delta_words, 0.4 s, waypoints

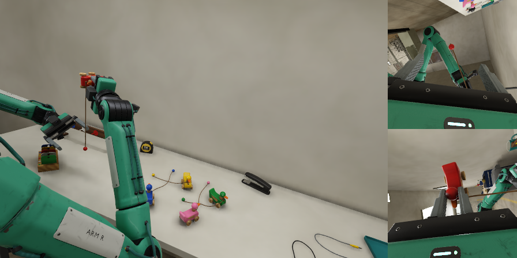R -314 159 711, -63 -17 76, -18 98 6, 23. L -414 390 749, 85 13 -52, 51 -50 70, 110. Camera 1451, 6 35 94, 99 -17 0

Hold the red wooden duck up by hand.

R down 1 away 1 tipaway 0 close 23 L right 60 down 20 near 30 tipaway 0 close 20
